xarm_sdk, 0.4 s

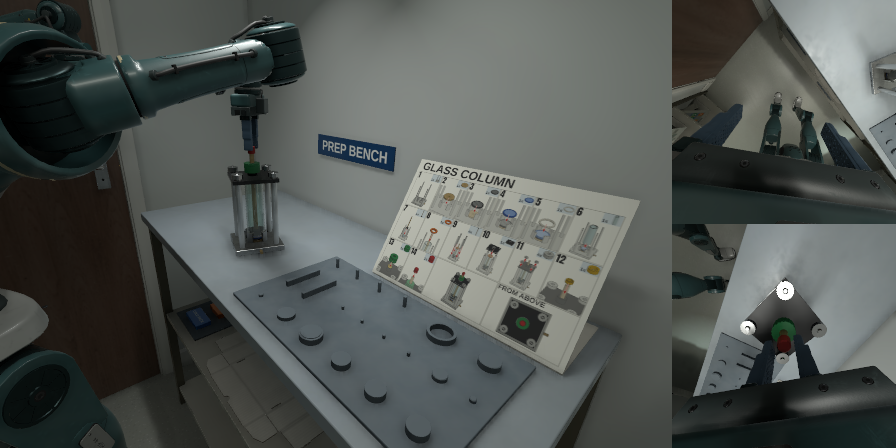R 514 -246 280, 0 0 -100, 99 12 0, 28. L 393 137 338, 0 0 -100, 0 -100 0, 110. Base. Camera -299 -676 412, 91 22 -36, 25 -97 3
right.set_servo_cartesian([513.7, -245.9, 279.7, -179.9, 0.2, 96.9])
right.set_gripper_position(214)
left.set_servo_cartesian([393.2, 137.3, 338.4, 180.0, 0.0, 0.1])
left.set_gripper_position(850)
base.move(0.0, 0.0, 0.0)

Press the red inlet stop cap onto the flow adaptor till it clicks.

right.set_servo_cartesian([513.6, -246.0, 292.2, -179.9, 0.2, 96.9])
left.set_servo_cartesian([393.1, 137.4, 338.4, 180.0, 0.0, 0.1])
